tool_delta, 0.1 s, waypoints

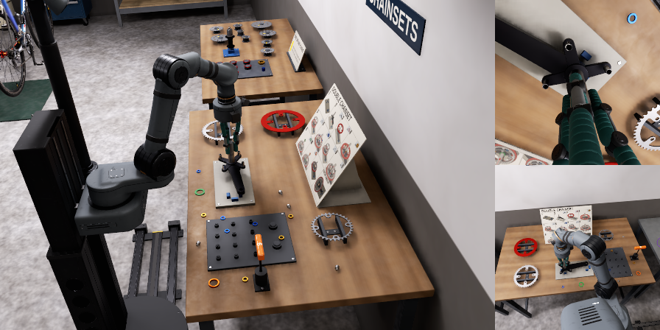R -112 957 1506, 0 100 1, -100 -1 5, 23. Base. Camera 1070, -3 57 82, 100 5 0

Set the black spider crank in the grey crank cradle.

R499505503500500512477
